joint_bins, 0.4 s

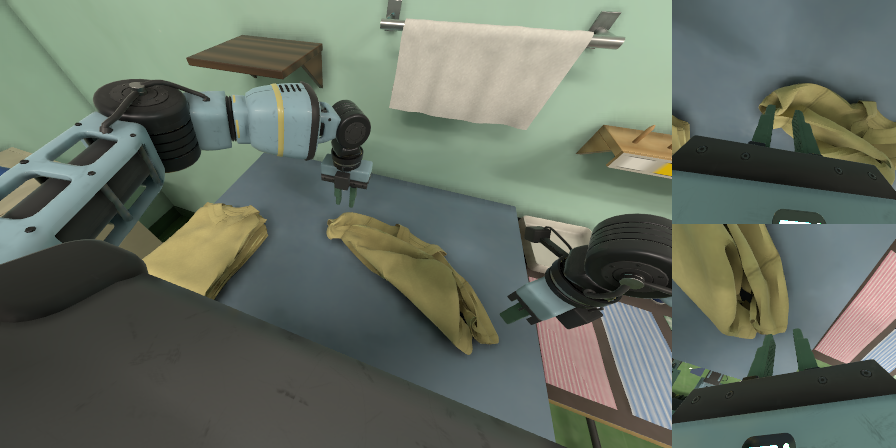R joints 118 56 -102 124 -95 81 29, 413 -241 95, 0 0 -100, 63 -77 0, 26. L joints 118 25 -103 78 96 -78 54, 582 148 89, -1 -1 -100, 4 -100 1, 25. Torso joints 418. Base. Head 20 52. Camera 179 26 519, 58 21 -78, 35 -94 0

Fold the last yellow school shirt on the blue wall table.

124 124 128 123 126 124 139 61 129 123 125 121 132 130 180 58 129 128 128 128 128 128
